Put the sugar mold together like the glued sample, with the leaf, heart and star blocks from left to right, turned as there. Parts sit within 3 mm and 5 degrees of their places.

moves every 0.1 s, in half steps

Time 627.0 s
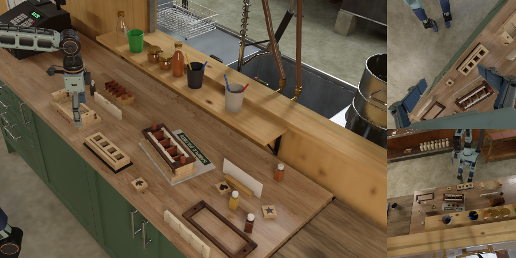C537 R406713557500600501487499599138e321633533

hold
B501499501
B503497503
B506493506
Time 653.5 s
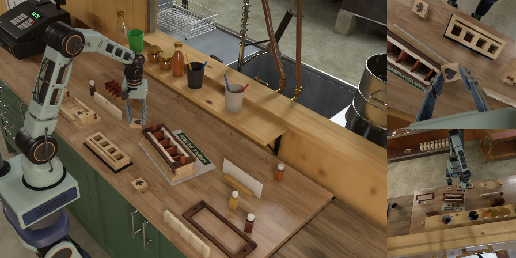C537 R445754610501600500400501509048e404636548

R396500572500462502500
R396500572500462502500
R394498574502462502500
R394500574502464502500
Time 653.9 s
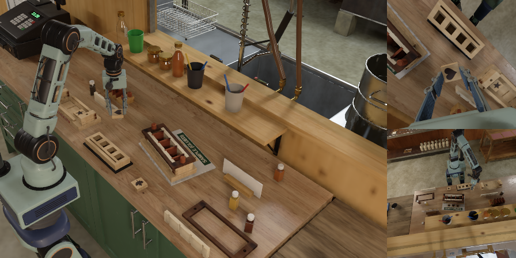C537 R422754626500600500402500480048e400637553

R394500572500464500500
R394500574500466500500
R394500574502468500500
R396500574502468502500
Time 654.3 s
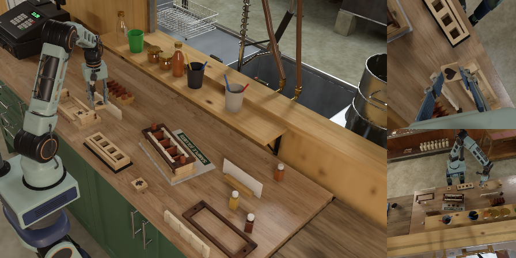C537 R398754642501600499410500456048e396641563

R394500574502468502500
R396506572502472500500
R396514572502474500500
R404534566502476502500
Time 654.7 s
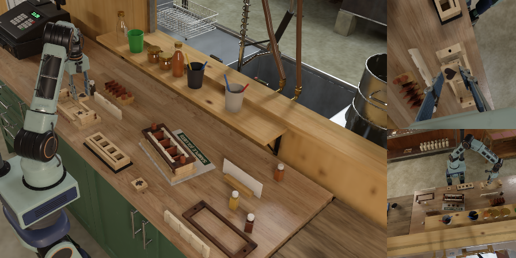C537 R375756657500600499422500438048e390649576

R416554558502478502500
R442568540502486500500
R468570522
R488556510
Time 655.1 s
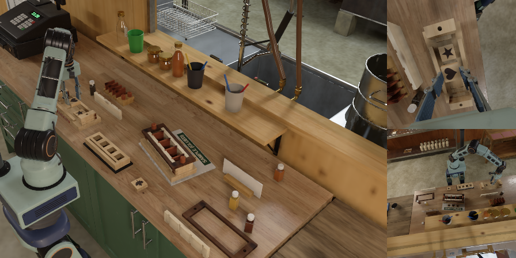C537 R364770665501600499428500431048e385660588

R498536504
R502520500
R502512498
R502508498
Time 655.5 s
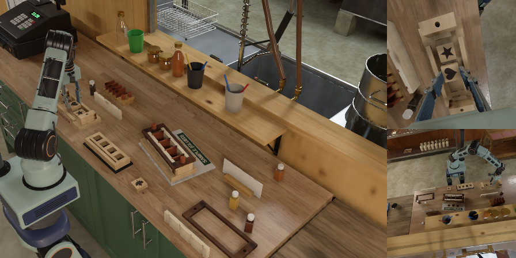C537 R364774665500600500427500431048e385662590

R500504500
R500502500
R500502500
hold
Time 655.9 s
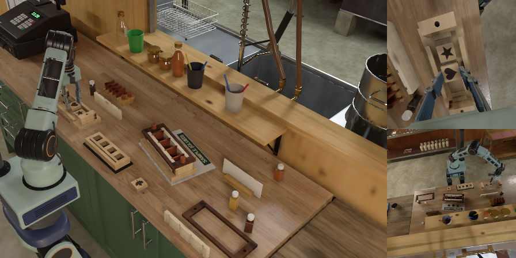C537 R364775665500600500427500431048e385663590

hold
hold
R498506500
R496510500
R498510500
